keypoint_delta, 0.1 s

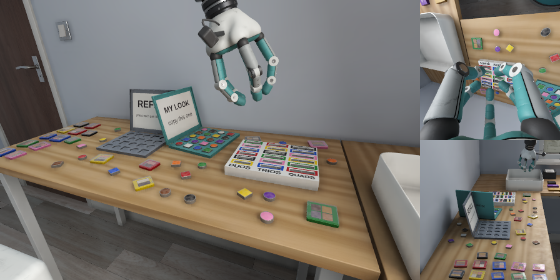R 77 84 436, 35 94 -5, -18 12 98, 37, tips 0 -28 146, 25 -8 146, 15 21 147, -16 21 146, -25 -8 146. Base. Camera 333, -2 38 92, 100 4 0

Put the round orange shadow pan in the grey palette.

R563526512473512499481505510t500500500i501500500m500501500r499501500l499500500 B500500500
